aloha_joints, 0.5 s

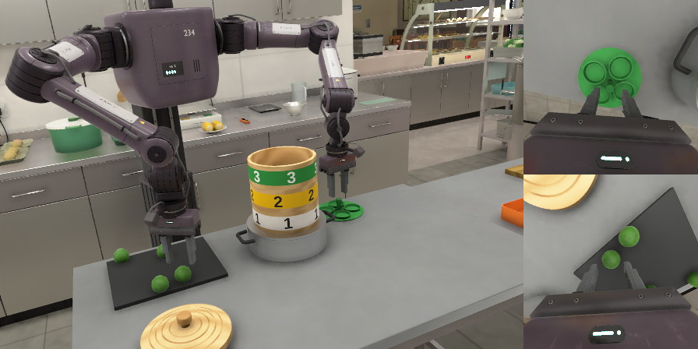R joints 84 44 -123 97 -53 -8 12, 428 -231 72, 0 0 -100, -78 -63 0, 48. L joints 83 57 -122 94 -53 -6 -60, 429 327 71, 0 0 -100, -11 -99 0, 40. Torso joints 880. Base. Camera 1291 -611 584, -76 57 -33, 62 78 -8
[1.454, 0.996, -2.125, 1.647, -0.918, -0.108, -1.046, 0.36, 1.474, 0.771, -2.154, 1.699, -0.926, -0.146, 0.217, 0.43, 0.880, 0.000, 0.000, 0.000]

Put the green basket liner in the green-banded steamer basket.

[1.374, 0.942, -2.131, 1.559, -0.844, -0.106, -1.068, 0.36, 1.474, 0.771, -2.154, 1.700, -0.927, -0.146, 0.217, 0.43, 0.880, 0.000, 0.000, 0.000]
